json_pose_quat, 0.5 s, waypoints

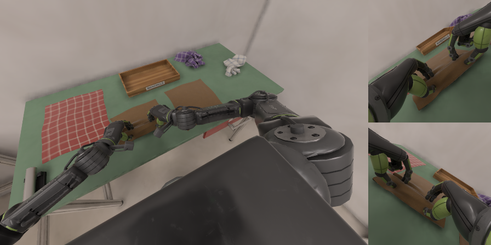R 429 -55 885, 24 29 -92, 92 23 32, 21, tips 15 29 124, 24 65 125, 6 66 125, -10 40 66, -21 39 60. L 432 63 882, 25 -28 -93, -92 23 -32, 22, tips 15 -28 125, 24 -65 125, 6 -65 125, -9 -40 65, -21 -39 59. Base. Head -28 58. Camera 83 -32 1388, 47 -25 -85, -47 -88 0
{"right": {"position": [0.429, -0.055, 0.885], "rotation": [0.010, 0.590, 0.784, 0.194], "gripper": 0.021, "thumb": [0.015, 0.029, 0.124], "index": [0.024, 0.065, 0.125], "middle": [0.006, 0.066, 0.125], "ring": [-0.010, 0.040, 0.066], "little": [-0.021, 0.039, 0.060]}, "left": {"position": [0.432, 0.063, 0.882], "rotation": [0.014, -0.590, 0.784, -0.191], "gripper": 0.022, "thumb": [0.015, -0.028, 0.125], "index": [0.024, -0.065, 0.125], "middle": [0.006, -0.065, 0.125], "ring": [-0.009, -0.040, 0.065], "little": [-0.021, -0.039, 0.059]}, "base": [0.000, 0.000, 0.000], "head": [-0.490, 1.012]}

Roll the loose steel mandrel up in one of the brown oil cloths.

{"right": {"position": [0.433, -0.055, 0.886], "rotation": [-0.033, 0.600, 0.784, 0.158], "gripper": 0.022, "thumb": [0.015, 0.029, 0.125], "ring": [-0.010, 0.040, 0.065]}, "left": {"position": [0.436, 0.063, 0.883], "rotation": [-0.033, -0.600, 0.783, -0.158], "thumb": [0.015, -0.029, 0.125], "ring": [-0.010, -0.040, 0.065]}}
